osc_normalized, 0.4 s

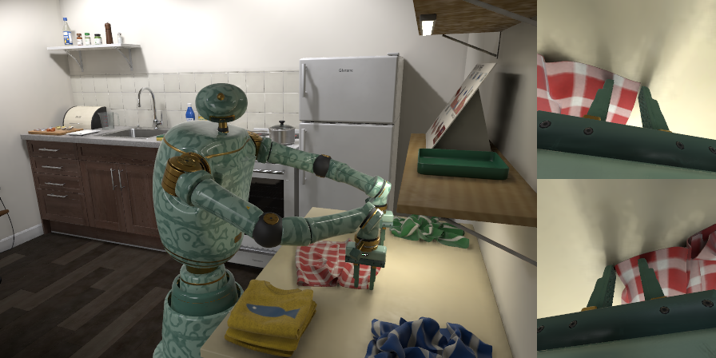R 626 -121 773, 0 0 -100, -100 -1 0, 33. L 626 172 774, 0 0 -100, 98 20 0, 36. Base. Camera 739 -1175 1392, -35 90 -27, 93 36 -2

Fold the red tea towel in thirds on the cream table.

[-0.027, -0.003, 0.006, 0.002, 0.003, 0.001, 0.68, -0.032, -0.009, -0.001, 0.009, -0.009, -0.013, 0.65, 0.000, 0.000, 0.000]
